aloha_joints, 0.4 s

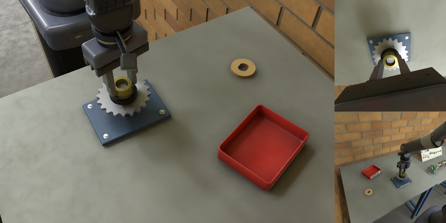R joints 7 30 94 0 56 -13, 474 -51 976, -1 0 -100, 10 -100 0, 39. Torso joints 529. Camera 945 -238 1522, -52 32 -79, 54 84 -2
[0.122, 0.531, 1.638, -0.005, 0.983, -0.219, 0.35, 0.529]

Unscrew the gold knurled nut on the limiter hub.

[0.128, 0.531, 1.640, 0.005, 0.979, -1.135, 0.27, 0.529]
